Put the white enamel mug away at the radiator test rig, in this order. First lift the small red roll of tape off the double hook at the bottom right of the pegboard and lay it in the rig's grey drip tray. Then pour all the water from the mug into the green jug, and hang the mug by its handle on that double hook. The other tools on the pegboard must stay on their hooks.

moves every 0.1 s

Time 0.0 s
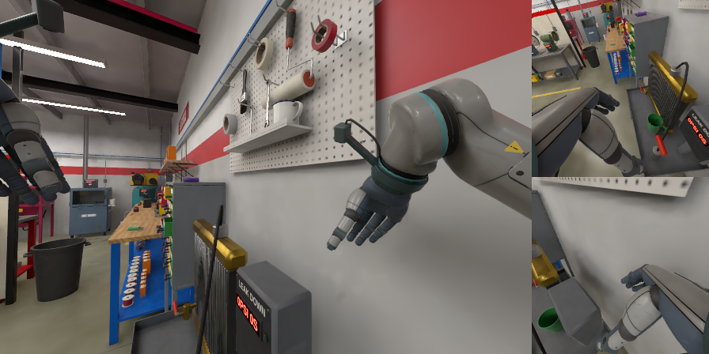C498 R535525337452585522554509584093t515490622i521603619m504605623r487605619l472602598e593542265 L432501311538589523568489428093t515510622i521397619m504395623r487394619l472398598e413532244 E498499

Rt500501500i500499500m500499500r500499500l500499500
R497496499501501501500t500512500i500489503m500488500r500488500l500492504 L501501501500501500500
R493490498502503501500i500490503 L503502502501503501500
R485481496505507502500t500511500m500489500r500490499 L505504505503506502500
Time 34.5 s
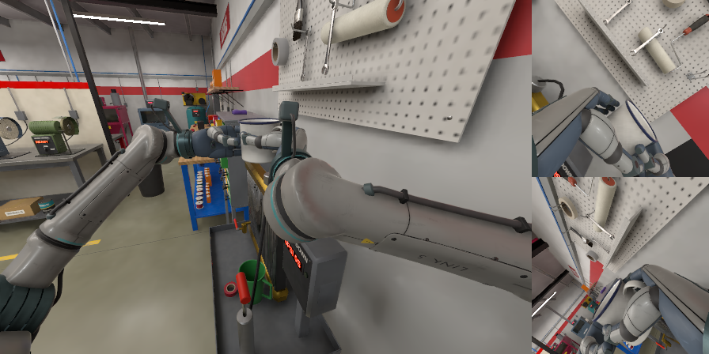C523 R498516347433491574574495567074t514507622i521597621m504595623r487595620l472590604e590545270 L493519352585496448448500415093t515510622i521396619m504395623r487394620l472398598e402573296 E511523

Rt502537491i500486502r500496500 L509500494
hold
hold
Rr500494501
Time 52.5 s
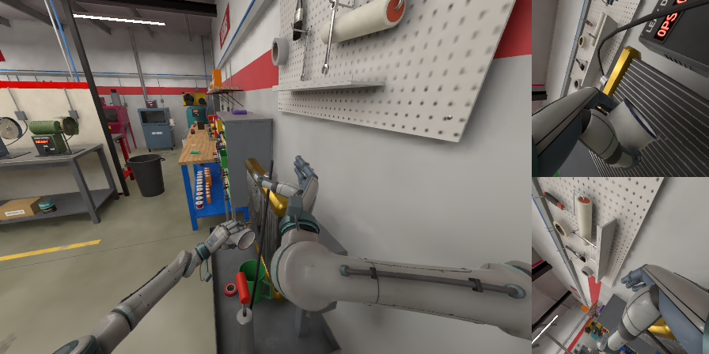C523 R509539350445474580584486553093t516490622i522603619m504605623r487605620l472602598e593550271 L473628407568537563463592486074t517498623i521408622m503409623r488411619l472408603e412616296 E511523

R514536503509507502500 L489456507490502484500
R514532503508506502500 L490455507491502484500
R510525502506505502500 L490456506492502484500
R507516501504503501500 L490455506491502483500
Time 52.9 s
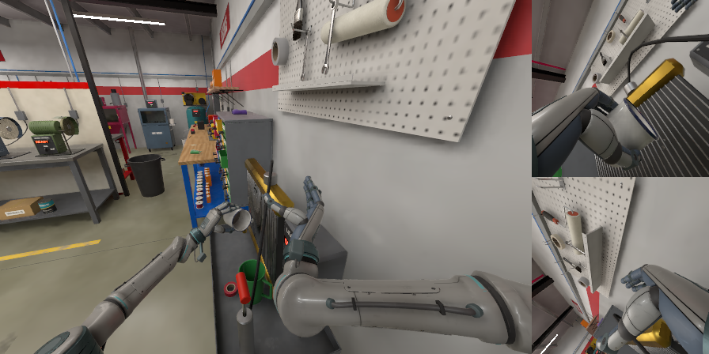C523 R514551351453464581588483544093t516490622i522603619m504605623r487605620l472602598e591553274 L469608410578528556485595474074t517498623i521408622m503409623r488411619l472408603e410611297 E511523

R503508500 L490455507491502483500
L490454507491502483500
L490455506491502484500
L491455506491502484500
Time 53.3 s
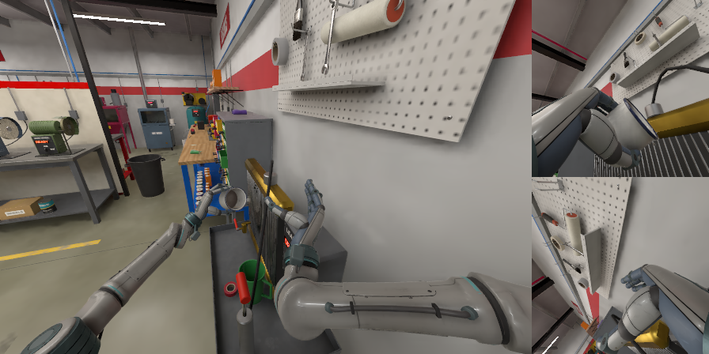C523 R515552351453464580588483544093t516490622i522603619m504605623r487605620l472602598e591553275 L465588413585515550508591460074t516498623i521408622m503409623r488411619l472408603e408606298 E511523

L491455507491502483500
L493457506491502483500
L499459505490503484500
L506462504490503486500
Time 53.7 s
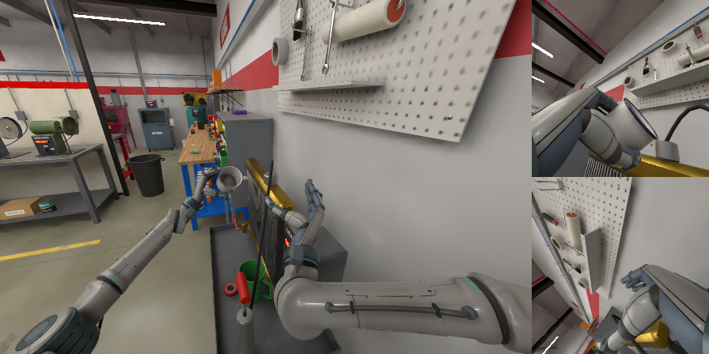C523 R515552351453464581588483544093t516490622i522603619m504605623r487605620l472602598e591553275 L463569415589500545527580447074t516498623i521408622m503409623r488411619l472408603e408601300 E511523

L514464503489504486500
L518467502488505487500
L520468501488506487500
L520468501488506487500
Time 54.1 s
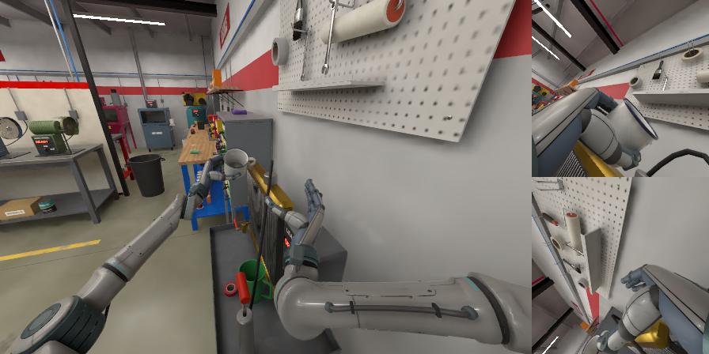C523 R515552351453464581588483544093t516490622i522603619m504605623r487605620l472602598e591553275 L471554416591489539537562431074t516498623i521408622m503409623r488411619l472408603e410596302 E511523

L520468501488506487500
L520467502487505487500
L520468502487505487500
L521467500488506487500
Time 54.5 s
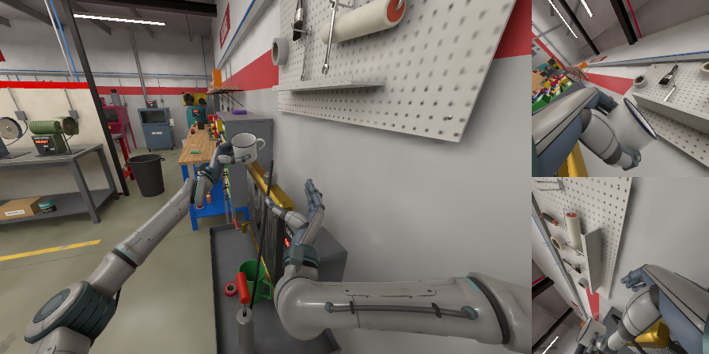C523 R515552351453464581588483544093t516490622i522603619m504605623r487605620l472602598e591553275 L480540416591478534540540418074t516498623i521408622m503409623r488411619l472408603e415591306 E511523

L520467498488506487500t501461492
L519468494488507488500
L519467486488508488500
L518467480488509489500
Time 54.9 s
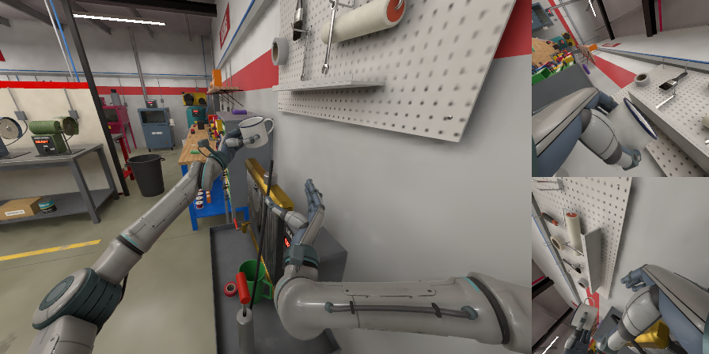C523 R515552351453464581588483544093t516490622i522603619m504605623r487605620l472602598e591553275 L488526412590467529536516408074t516498623i521408622m503409623r488411619l472408603e418584308 E511523

L517466477489509489500
L517466476489509489500
L518467476488510489500e505491502
L518466476488510489500
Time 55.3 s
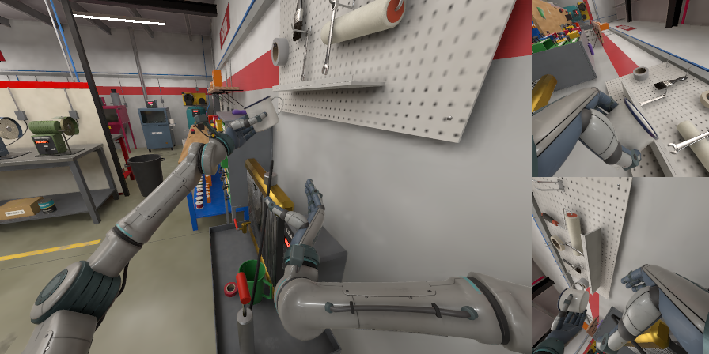C523 R515552351453464581588483544093t516490622i522603619m504605623r487605620l472602598e591553275 L496511402587456523523495403074t516498623i521408622m503409623r488411619l472408603e419580308 E511523

L519468476489510489500
L519467475489510489500e506483500
L519467475488510489500e507480500
L518467475488509489500
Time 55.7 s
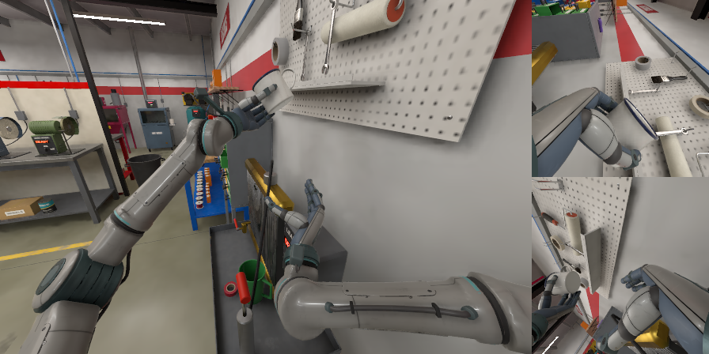C523 R515552351453464581588483544093t516490622i522603619m504605623r487605620l472602598e591553275 L503496391582446519506475403074t516498623i521408622m503409623r488411619l472408603e422573309 E511523

L518466475488509489500
L519467476489510489500e511480499
L519466476489510488500e512477498
L519468475488510489500
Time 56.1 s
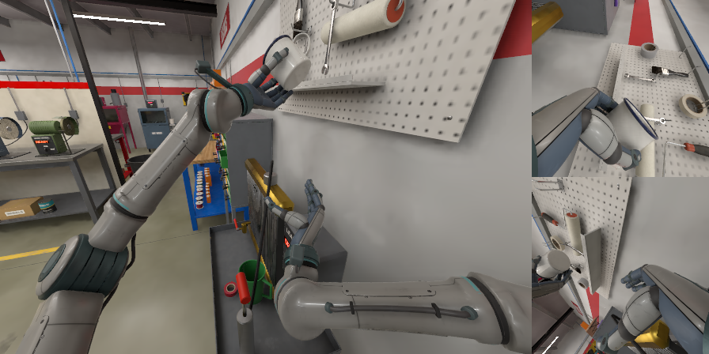C523 R515552351453464581588483544093t516490622i522603619m504605623r487605620l472602598e591553275 L511481380574435518486459410074t517498623i521408622m503409623r488411619l472408603e427564309 E511523

L520470474488510490500
L520473473488509490500
L521476472487510490500
L522479471487510490500
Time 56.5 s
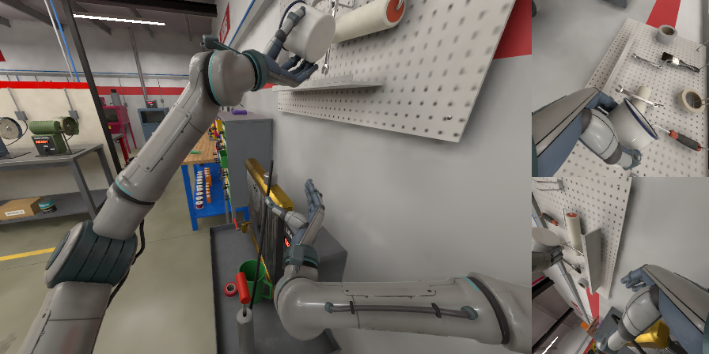C523 R515552351453464581588483544093t516490622i522603619m504605623r487605620l472602598e591553275 L520470369566428521466446423074t517498623i521408622m503409623r488411619l472408603e434557308 E511523

L524481470487510491500e511482494
L524482469487510491500e511481493
L524481468487511491500
L524482469487511491500
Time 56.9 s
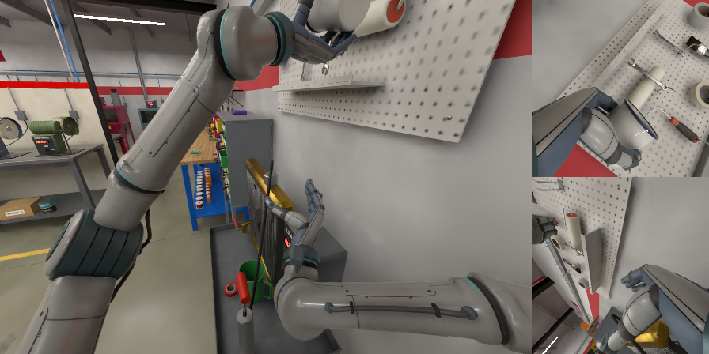C523 R515552351453464581588483544093t516490622i522603619m504605623r487605620l472602598e591553275 L530462356560424525447439441074t517498623i521408622m503409623r488411619l472408603e440549306 E511523

L523482470487510491500
L523482471487510491500e515482490
L523481470488510491500e515482489
L522483470488510492500
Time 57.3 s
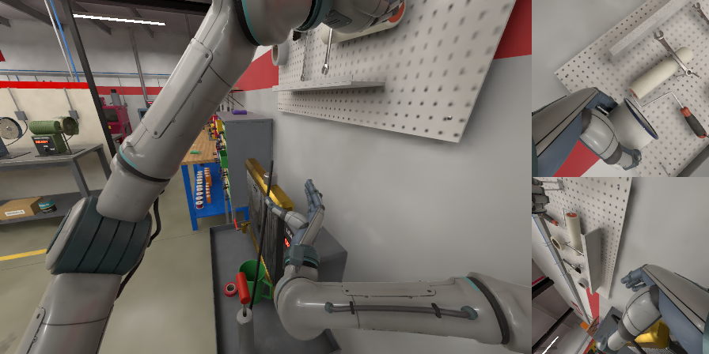C523 R515552351453464580588483544093t516490622i522603619m504605623r487605620l472602598e591553275 L540454343553422532431438463074t517498623i521408622m503409623r488411619l472408603e447542302 E511523

L517487477491508494500
L511491486494505496500
L505495494497502497500
L501498498499501499500
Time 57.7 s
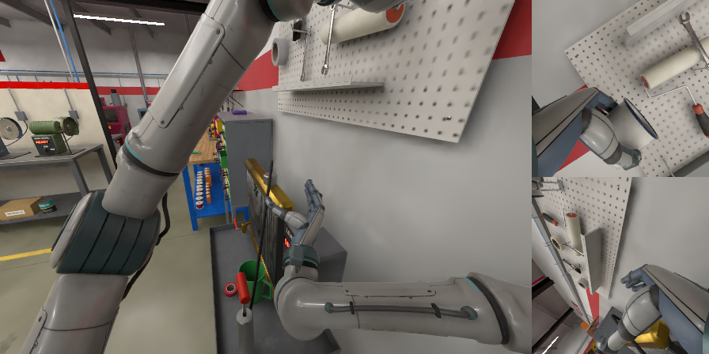C523 R515552351453464581588483544093t516490622i522603619m504605623r487605620l472602598e591553275 L544451337551421535425439472074t517498623i521408622m503409623r488411619l472408603e452539299 E511523

hold
hold
hold
hold
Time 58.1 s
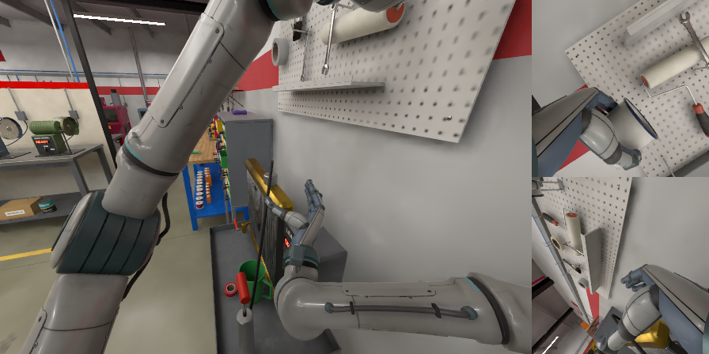C523 R515552351453464580588483544093t516490622i522603619m504605623r487605620l472602598e591553275 L544450337552422534426439473074t517498623i521408622m503409623r488411619l472408603e452539299 E511523

L500501500
hold
hold
hold
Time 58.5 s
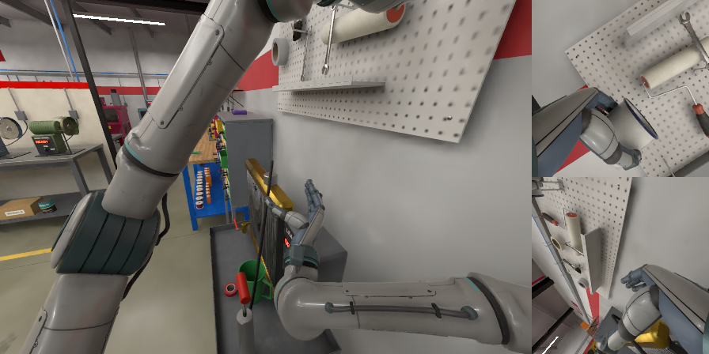C523 R515552351453464581588483544093t516490622i522603619m504605623r487605620l472602598e591553275 L544451337552422534426439472074t517498623i521408622m503409623r488411619l472408603e452539300 E511523

E498498
E488481
E470452
E452423
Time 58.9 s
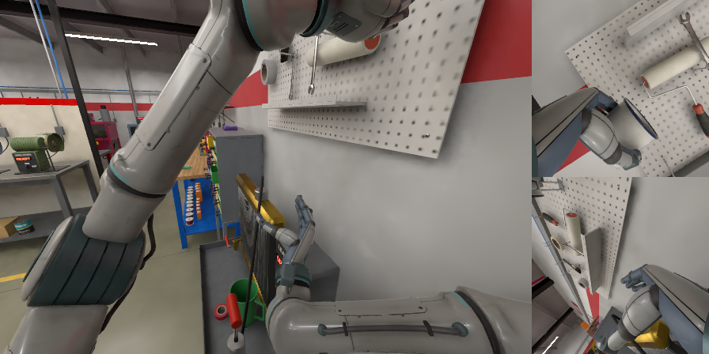C516 R506555351447464577585483550093t516490622i522603619m504605623r487605620l472602598e587556281 L536453340549422538428439467074t517498623i521408622m503409623r488411619l472408603e447542296 E507516

E442407
L500500500 E445413
E461439
hold
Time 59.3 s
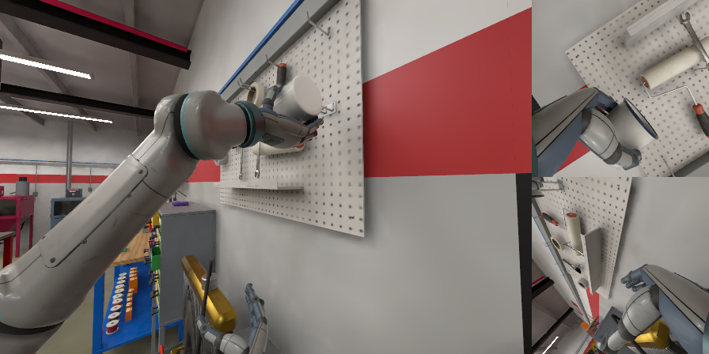C498 R481562351433464565573483566093t516490622i522603619m504605623r487605620l472602598e575563298 L513461346540422547436439453074t517498623i521408622m503409623r488411619l472408603e434549285 E495498

hold
hold
hold
hold
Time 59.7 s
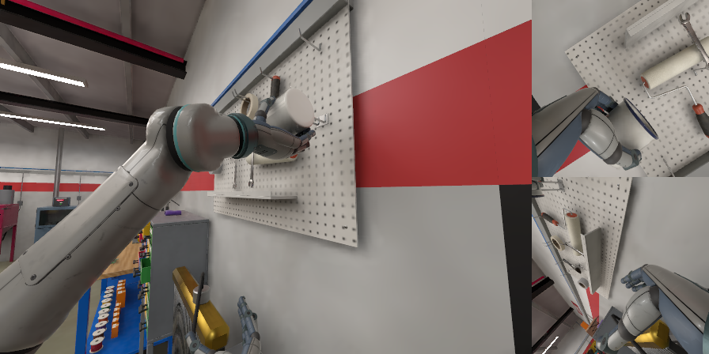C495 R478563350431464563571483568093t516490622i522603619m504605623r487605620l472602598e573564301 L509462346539422548437439452074t517498623i521408622m503409623r488411619l472408603e433550283 E494495

hold
L500496503498499502500
L501494506496499504500
L505496506496500504500
